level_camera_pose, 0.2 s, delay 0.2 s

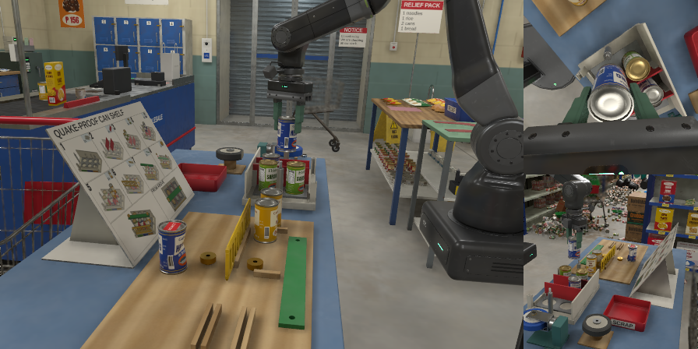R 75 200 1090, 0 100 0, -82 0 57, 52. Base. Camera 419, 1 29 96, 100 -4 0
R519550523500600500418500557052 B500500500

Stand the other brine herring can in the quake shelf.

R528557546500600500418500557042
